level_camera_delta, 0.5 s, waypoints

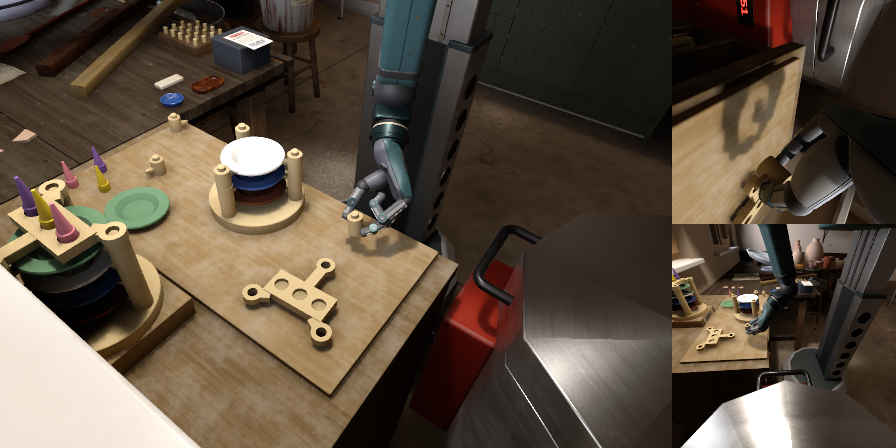R 66 507 527, -66 52 -53, 72 26 -64, 16, tips 15 23 124, 15 63 126, 7 45 64. Camera 1294, 4 70 72, 100 -5 0

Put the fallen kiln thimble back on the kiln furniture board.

R500517500500500500485t501507499i501493498m500500500
